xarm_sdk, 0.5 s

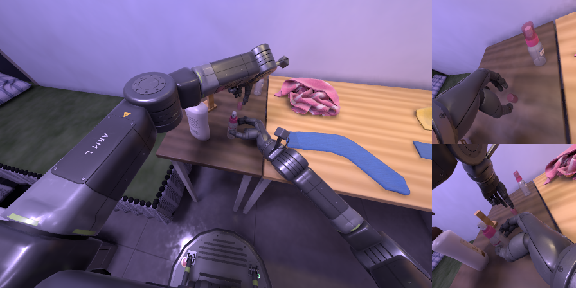R 532 5 51, 25 93 -26, 97 -26 0, 29, tips 16 22 124, 26 66 126, 7 66 125, -10 43 56, -22 42 51. L 696 -10 57, 1 -1 -100, -87 -50 0, 38, tips 15 -20 125, 24 -73 125, 6 -74 125, -9 -40 65, -21 -39 60. Base. Camera 165 10 457, 57 11 -81, 14 -99 -3
right.set_servo_cartesian([531.6, 4.8, 51.4, 179.1, -74.9, 75.7])
right.set_gripper_position(253)
right.move_thumb(16.0, 22.3, 124.2)
right.move_index(25.8, 66.0, 126.2)
right.move_middle(6.7, 65.8, 125.4)
right.move_ring(-10.3, 43.1, 56.0)
right.move_little(-22.0, 41.7, 50.7)
left.set_servo_cartesian([696.4, -9.6, 57.1, -179.9, -0.5, -60.1])
left.set_gripper_position(338)
left.move_thumb(14.8, -20.2, 124.5)
left.move_index(23.6, -73.1, 125.4)
left.move_middle(5.8, -73.5, 125.3)
left.move_ring(-9.5, -40.3, 65.4)
left.move_little(-21.3, -39.3, 59.6)
base.move(0.0, 0.0, 0.0)

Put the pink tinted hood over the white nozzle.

right.set_servo_cartesian([532.1, 5.0, 49.4, 178.6, -74.7, 76.2])
right.set_gripper_position(121)
right.move_thumb(15.6, 54.3, 113.3)
right.move_index(21.8, 46.8, 119.7)
right.move_middle(5.8, 53.1, 120.6)
right.move_ring(-10.4, 43.4, 55.9)
right.move_little(-21.5, 41.3, 51.0)
left.set_servo_cartesian([697.8, -9.1, 48.9, -179.9, -0.4, -60.0])
left.set_gripper_position(337)
left.move_thumb(15.0, -20.4, 124.5)
left.move_index(23.5, -72.6, 125.5)
left.move_middle(5.8, -73.6, 125.3)
left.move_ring(-9.5, -40.3, 65.2)
left.move_little(-21.1, -39.3, 59.7)
base.move(-0.2, 0.0, 0.0)
